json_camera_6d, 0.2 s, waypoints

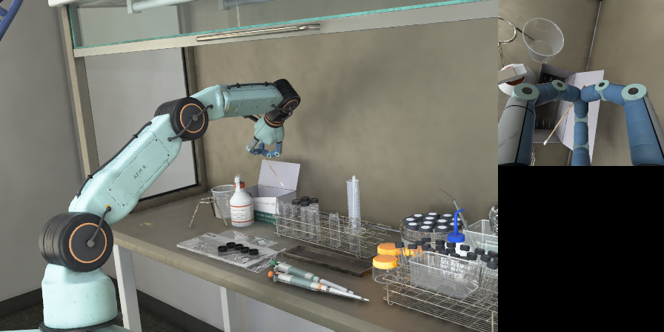R 36 -42 1815, -23 59 77, 84 -28 47, 1, tips 0 -9 132, 7 4 132, -7 4 132. Camera 536, -9 -98 -20
{"arm": {"position": [0.036, -0.042, 1.815], "rotation": [-0.491, -0.756, 0.433, 0.840, -0.278, 0.466], "gripper": 0.001, "thumb": [0.000, -0.009, 0.132], "index": [0.007, 0.004, 0.132], "middle": [-0.007, 0.004, 0.132]}}

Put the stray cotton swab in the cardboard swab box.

{"arm": {"position": [0.036, -0.042, 1.816], "rotation": [-0.484, -0.763, 0.427, 0.842, -0.275, 0.464], "gripper": 0.000, "thumb": [0.000, -0.007, 0.131], "index": [0.005, 0.002, 0.130], "middle": [-0.003, 0.002, 0.130]}}
